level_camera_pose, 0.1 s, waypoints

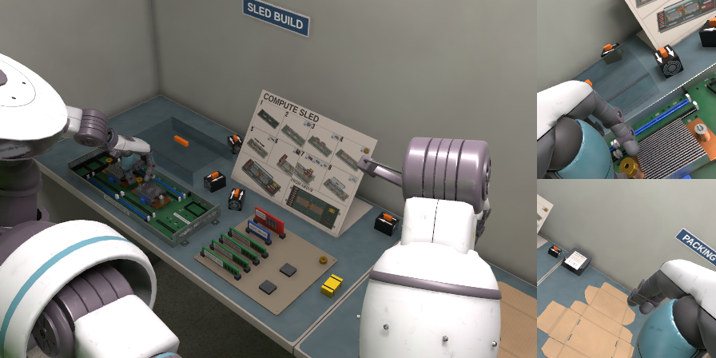R 266 602 614, 0 100 0, 67 0 75, 119, tips 21 -14 152, 30 130 154, 6 130 155. L -366 1075 1411, 0 100 1, -66 0 -75, 7, tips 9 -39 153, 35 -77 155, 9 -56 92. Base. Camera 1133, 1 60 80, 100 -2 0
R567650404500600500567500575119t500500500i500500500m500500500 L408769603500600501434500425007t500500500i500500500m500500500 B500500500

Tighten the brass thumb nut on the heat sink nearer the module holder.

L408769603500600501434500425014t511505500i490495501
